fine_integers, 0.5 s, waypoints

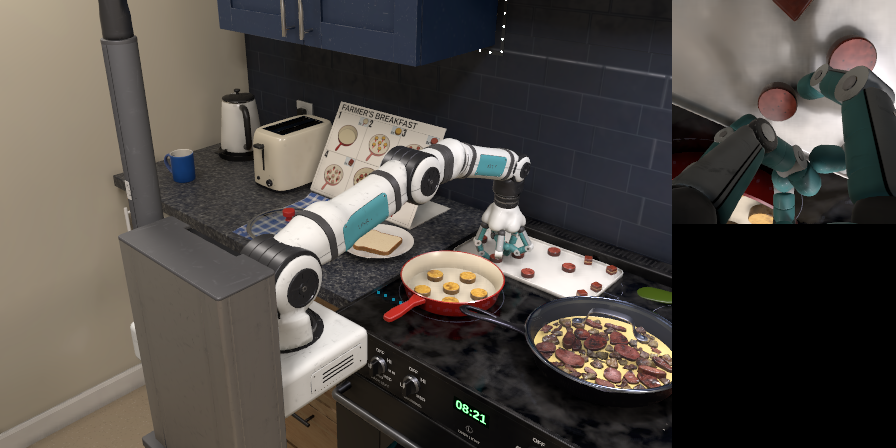R 812 35 25, 3 6 -100, -42 -90 -7, 39, tips 0 28 100, 29 -9 147, 16 22 108, -16 22 108, -29 -9 146. Base. Camera -538 -758 872, 62 64 -44, 71 -70 -2
81183,3479,2534,-30030,6686,-222,3909,0,2815,10029,2899,-932,14683,1608,2204,10806,-1599,2201,10811,-2894,-930,14637,0,0,0

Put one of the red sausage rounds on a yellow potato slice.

81199,3461,1991,-30026,6680,-252,3930,0,2812,10027,2496,-825,14685,1604,2123,10897,-1544,2216,10868,-2486,-833,14639,0,-2,-1
